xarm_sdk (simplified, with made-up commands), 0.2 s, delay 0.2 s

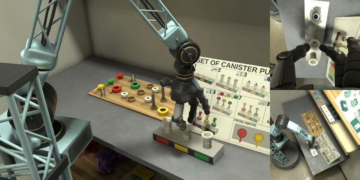R 341 -415 968, 2 0 -100, 96 -29 2, 27, tips 0 -27 176, 30 101 174, 0 23 178, -30 97 176. Camera -602 -660 1637, 80 37 -48, 37 -92 -10
arm.set_servo_cartesian([341.3, -414.6, 967.5, 178.7, -0.3, 72.9])
arm.set_gripper_position(148)
arm.move_thumb(0.0, -26.6, 175.6)
arm.move_index(30.3, 101.2, 174.0)
arm.move_middle(0.0, 23.3, 177.8)
arm.move_ring(-30.3, 96.9, 175.7)

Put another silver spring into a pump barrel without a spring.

arm.set_servo_cartesian([347.0, -403.6, 1016.3, 178.7, -0.3, 72.9])
arm.set_gripper_position(197)
arm.move_thumb(0.0, -30.9, 175.6)
arm.move_index(30.3, 119.5, 161.7)
arm.move_middle(0.0, 28.3, 177.8)
arm.move_ring(-30.3, 120.0, 160.9)
